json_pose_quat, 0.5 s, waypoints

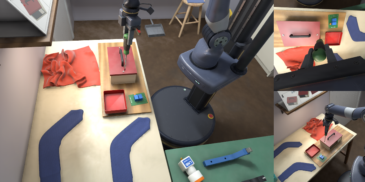R 473 -163 299, 11 9 -99, 10 99 10, 32. Base. Camera 857 418 843, -38 -47 -80, -83 55 8
{"arm": {"position": [0.473, -0.163, 0.299], "rotation": [0.053, 0.052, 0.996, 0.047], "gripper": 0.032}, "base": [0.000, 0.000, 0.000]}

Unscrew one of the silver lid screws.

{"arm": {"position": [0.478, -0.156, 0.286], "rotation": [-0.003, 0.047, 0.999, -0.012], "gripper": 0.001}}
